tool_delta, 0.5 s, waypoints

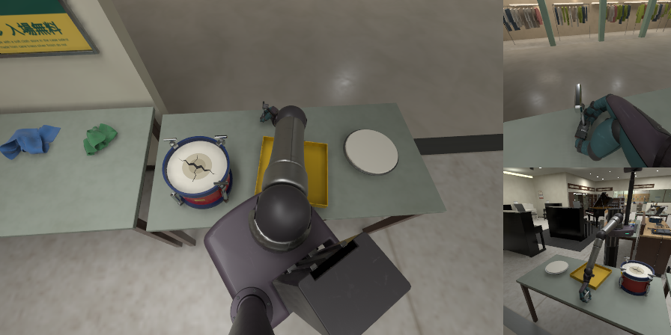R 70 998 819, -56 79 26, 44 2 90, 31, tips 15 20 125, 24 66 126, 6 66 125, -10 43 56, -22 42 51. Base. Head -33 63. Camera 1020, 0 90 45, 100 0 0

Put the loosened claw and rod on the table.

R499499501500500500522t500492500i500514500m500513500r500498505l500498504 B500500500
